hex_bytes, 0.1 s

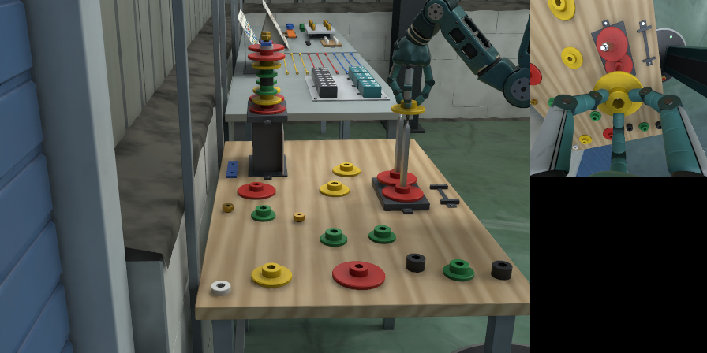R 362 368 1553, 0 100 -1, 68 0 -73, 33, tips 0 -25 152, 22 13 152, -21 12 152. Base. Camera 650, 0 35 94, 100 1 0

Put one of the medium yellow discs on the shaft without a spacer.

7FE7F984A8007FF7C9DFE800800800800800800800800800800800800
